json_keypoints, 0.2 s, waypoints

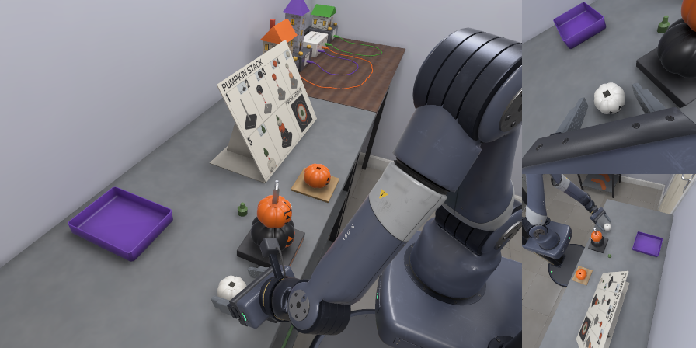R 438 241 45, 73 -27 -63, -35 -94 -1, 83. Base. Camera 259 574 630, 30 -72 -63, -91 -41 3
{"arm": {"points": [350.7, 273.3, 120.7, 456.0, 289.4, 45.1, 419.6, 193.0, 44.1]}, "base": [0.0, 0.0, 0.000]}

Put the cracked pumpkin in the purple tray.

{"arm": {"points": [325.3, 253.3, 158.1, 433.1, 274.5, 82.6, 391.1, 166.1, 81.6]}, "base": [-0.1, 0.0, 0.000]}
